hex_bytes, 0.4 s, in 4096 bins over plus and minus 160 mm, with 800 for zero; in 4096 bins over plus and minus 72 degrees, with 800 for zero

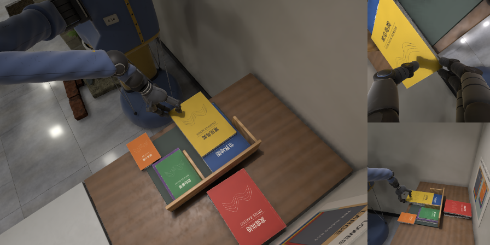R -150 918 501, 45 89 -9, -87 45 18, 46, tips 0 -34 177, 15 33 178, -15 35 178. Base. Camera 992, -9 90 43, 99 10 0

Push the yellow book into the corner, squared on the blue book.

93A611903800800800B4F8008008008008008008007F3801800800800
